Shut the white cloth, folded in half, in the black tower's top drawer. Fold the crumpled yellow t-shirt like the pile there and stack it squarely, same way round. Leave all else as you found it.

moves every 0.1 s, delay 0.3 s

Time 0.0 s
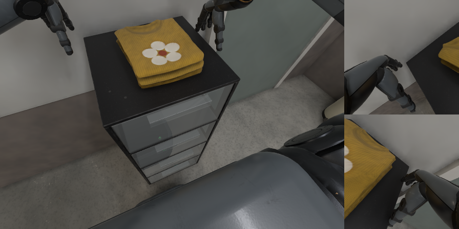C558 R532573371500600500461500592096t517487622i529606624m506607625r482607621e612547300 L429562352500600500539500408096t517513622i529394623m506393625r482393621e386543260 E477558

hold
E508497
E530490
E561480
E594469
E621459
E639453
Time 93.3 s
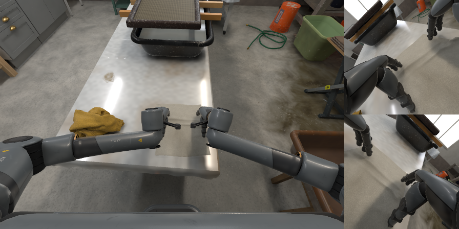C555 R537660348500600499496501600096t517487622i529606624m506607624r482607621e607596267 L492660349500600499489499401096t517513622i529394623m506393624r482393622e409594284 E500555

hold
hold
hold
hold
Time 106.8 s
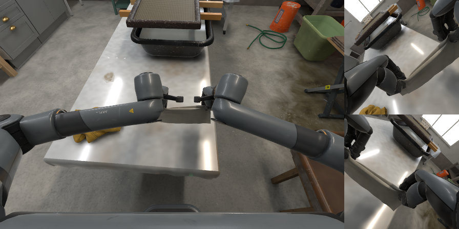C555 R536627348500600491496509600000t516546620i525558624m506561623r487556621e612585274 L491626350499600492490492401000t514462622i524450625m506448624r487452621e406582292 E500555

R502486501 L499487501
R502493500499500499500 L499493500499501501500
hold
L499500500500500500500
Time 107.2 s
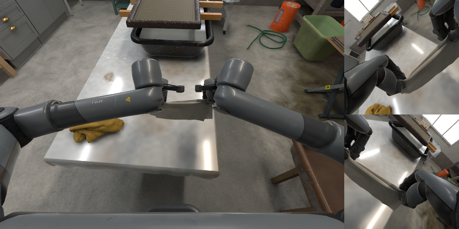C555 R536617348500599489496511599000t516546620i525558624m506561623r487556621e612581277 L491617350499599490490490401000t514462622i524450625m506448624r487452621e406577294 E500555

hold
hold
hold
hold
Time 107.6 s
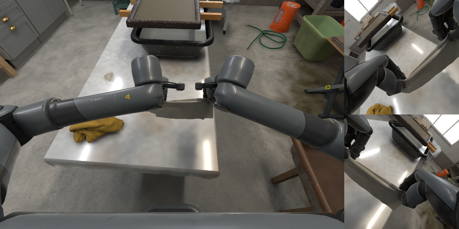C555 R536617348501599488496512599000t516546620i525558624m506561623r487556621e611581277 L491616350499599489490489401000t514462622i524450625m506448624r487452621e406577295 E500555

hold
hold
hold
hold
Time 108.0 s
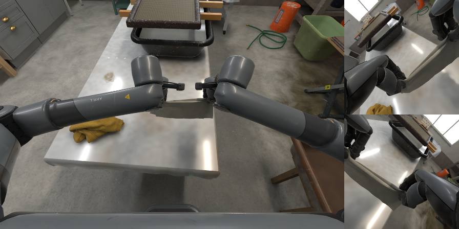C555 R536617348501599488496512599000t516546620i525558624m506561623r487556621e611581277 L491616350499599489490489401000t514462622i524450625m506448624r487452621e406577295 E500555

hold
hold
hold
hold
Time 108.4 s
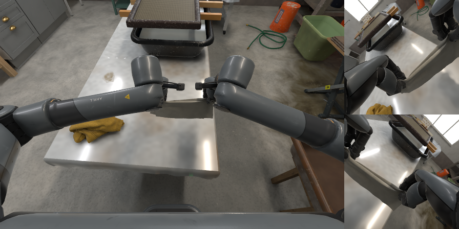C555 R536617348501599488496512599000t516546620i525558624m506561623r487556621e611581278 L491616350499599489490489401000t514462622i524450625m506448624r487452621e406577295 E500555

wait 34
R500504501 L498503500
R499508501 L497507500
R497512500 L496510500
R496516500e499503499 L495512500
R496519500 L494515500
R495520499 L494517499
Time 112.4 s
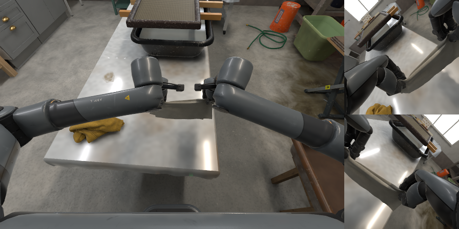C555 R536619348501599488496512599000t516546620i525558624m506561623r487556621e611583278 L491618350499599489490489401000t514462622i524450625m506448624r487452621e406578294 E500555

R495521499 L494517499
R495520499 L494516499
R495519498 L495516498
R495518497 L495515497
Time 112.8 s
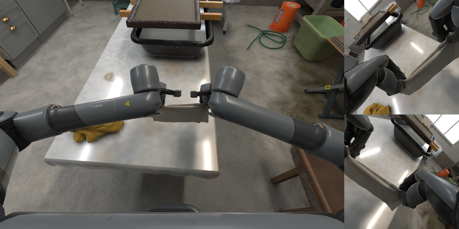C555 R533627348501599488496512599000t516546620i525558624m506561623r487556621e609585277 L489625350498599489490489401000t514462622i524450625m506448624r487452621e404580291 E500555

R496517497499500500500 L495515496498500500500
R495516494497500500500 L495514494497500500500
R495515490497500500500 L496513490496500500500e496500496
R496515487497500500500 L496512486496500500500
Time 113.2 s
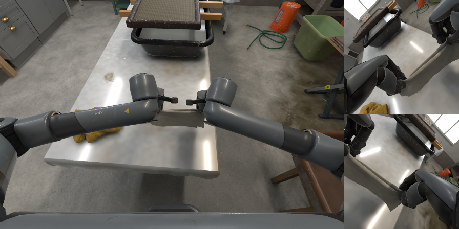C555 R531635347501599488496512599000t516546620i525558624m506561623r487556621e607589276 L487631349498599489490489401000t514462622i524450625m506448624r487452621e403582289 E500555

R496512485496500501500 L496510485496500500500
R496509485 L496509485497500500500
R497507488498500500500 L497506488497500500500
R498505491498500500500 L498505491
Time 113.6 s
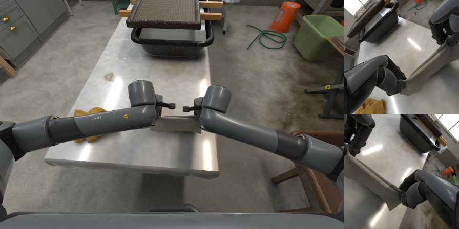C555 R529642342501599483496517598000t516546620i525558624m506561623r487556621e606591275 L485637344498599483490483402000t514462622i524450625m506448624r487452621e401583286 E500555

L499502496499500501500
R500501499
hold
hold
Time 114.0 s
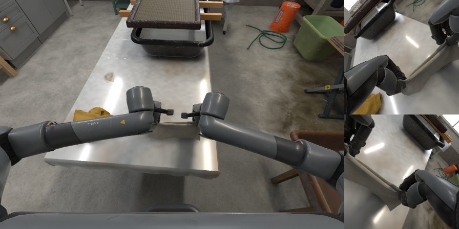C555 R528644337500598480496520598000t516546620i525558624m506561623r487556621e606593273 L484640339498598480490480403000t514462622i524450625m506448624r487452621e400584285 E500555

hold
B492500500
B478500500
R501499497t504520490 B464500500
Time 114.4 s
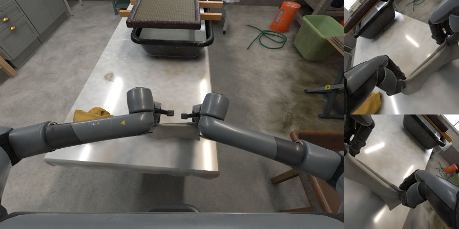C555 R528645337500598480496520598000t516546620i525558624m506561623r487556621e606593273 L484640339498598479490479403000t514462622i524450625m506448624r487452621e400584285 E500555

B453500501
B446500501
B446500501
B451500501
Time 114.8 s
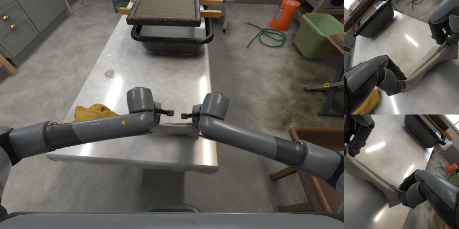C555 R528645337500598479496521598000t516546620i525559624m506561623r487556621e606592269 L484640339498598479490479403000t514462622i524450625m506448624r487452621e400584281 E500555

B461500500
B476500500
hold
hold
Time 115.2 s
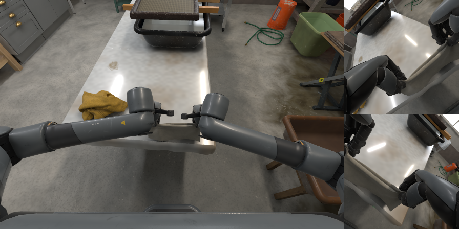C555 R528644338500598480496520598000t516546620i525559624m506561623r487556621e606593272 L484639339498598480490479403000t514462622i524450625m506448624r487452621e400584284 E500555

hold
hold
hold
L500499498
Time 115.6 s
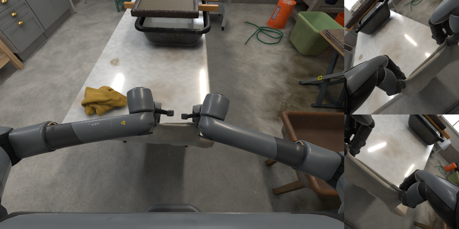C555 R528645337500598480496520598000t516546620i525559624m506561623r487556621e606593273 L484640339498598479490479403000t514462622i524450625m506448624r487452621e400584284 E500555

hold
hold
R500500500
hold
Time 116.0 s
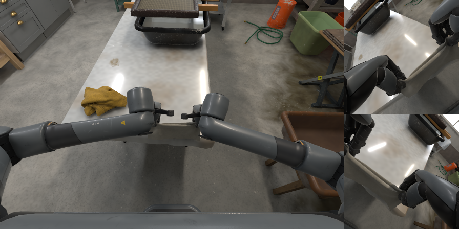C555 R528645338500598480496520598000t516546620i525559624m506561623r487556621e606593274 L484640339498598479490479403000t514462622i524450625m506448624r487452621e400584285 E500555

hold
hold
hold
hold
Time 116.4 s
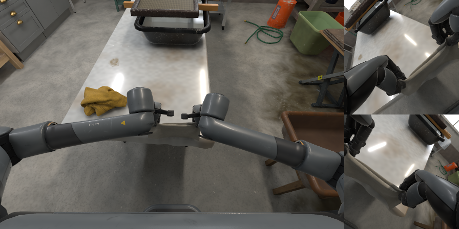C555 R528645337500598480496520598000t516546620i525559624m506561623r487556621e606593273 L484640339498598479490479403000t514462622i524450625m506448624r487452621e400584285 E500555

hold
hold
hold
hold
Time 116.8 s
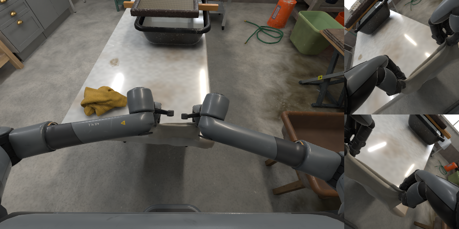C555 R528645337500598480496520598000t516546620i525559624m506561623r487556621e606593273 L484640339498598479490479403000t514462622i524450625m506448624r487452621e400584285 E500555

hold
hold
hold
hold
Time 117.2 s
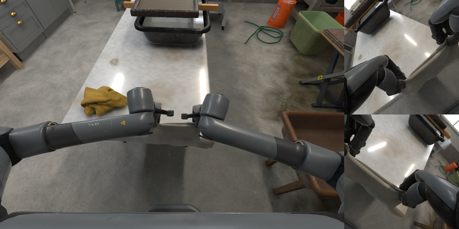C555 R528645337500598480496520598000t516546620i525559624m506561623r487556621e606593273 L484640339498598479490479403000t514462622i524450625m506448624r487452621e400584285 E500555

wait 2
R500502498 L500502497
R500505495 L500505495
R500507493 L500508493
R500508493 L500510492
R500510494 L499511493
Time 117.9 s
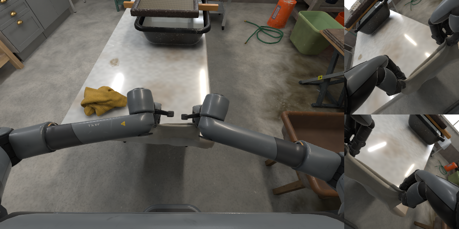C555 R528646336500598480496520598000t516546620i525559624m506561623r487556621e606593272 L484641338498598479490479403000t514462622i524450625m506448624r487452621e400584284 E500555

R500511496 L499512496
R500512500 L500513501
R501511504 L500514505
R501510507 L500514509
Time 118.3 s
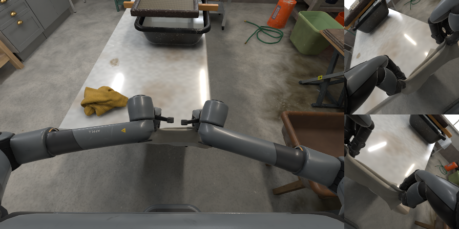C555 R528650334500598480496520598000t516546620i525559624m506561623r487556621e606594271 L484646335498598479490479403000t514462622i524450625m506448624r487452621e400586283 E500555

R500510509 L501512512
R500509511 L500510513
R501507510t504520490 L500509513
R501506510501500500500 L501509513501500500500
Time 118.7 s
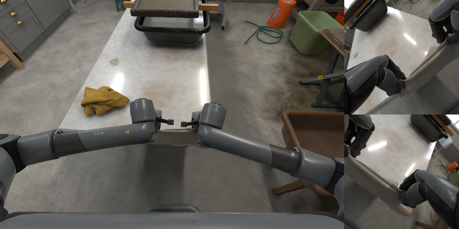C555 R528655336501598480496520598000t516546620i525559624m506561623r487556621e605596271 L484652339498598479490479403000t514462622i524450625m506448624r487452621e402589283 E500555

R500505510i499482493 L501508512
R500505510501500500500 L500507513502500499500
R500505510 L500507514
R500505510501500500500t505521489i498481492r500499500 L500506514e506499506
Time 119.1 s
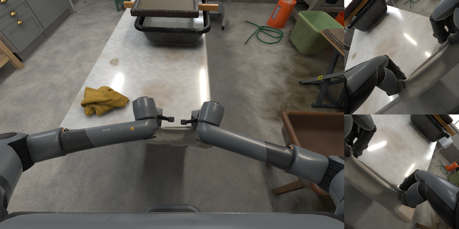C555 R528658341501598480496520598000t516546620i525559624m506561623r487556621e603596273 L484656344497598480490479403000t514462622i524450625m506448624r487452621e405590285 E500555

R500504510m500494497 L500505515501500500500e506498507
R501503510501500500500 L501504514502500500500
R500501509 L501504512
R500500507501500500500 L500502510
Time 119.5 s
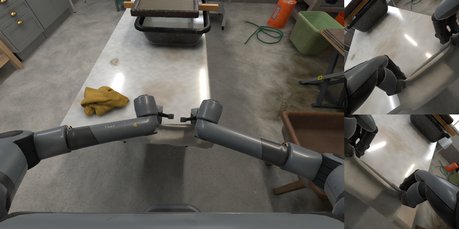C555 R528660346501598481496519598000t516546620i525559624m506561623r487555621e601597275 L484658351498598481490481402000t514462622i524450625m506448624r487452621e408590287 E500555

R500500505 L500501507
R500501503 L500500503501500500500
R500500501
hold
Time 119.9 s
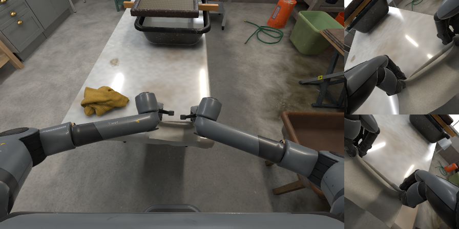C555 R528660349501598482496518598000t516546620i525559624m506561623r487555621e600597276 L485660355498598482490482402000t514462622i524450625m506448624r487452621e410590288 E500555

L500500500
hold
hold
hold
hold
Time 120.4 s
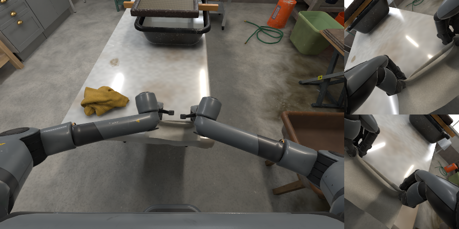C555 R528660349501598482496518598000t516546620i525559624m506561623r487555621e599597276 L485660356498599483490483402000t514462622i524450625m506448624r487452621e410590288 E500555

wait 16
R500500499 L500500499
R500500498 L500500498
R500500497 L500500497
R500500496 L500500496
R500500495 L500500496
R500500495 L500500496
R500500495 L500500496
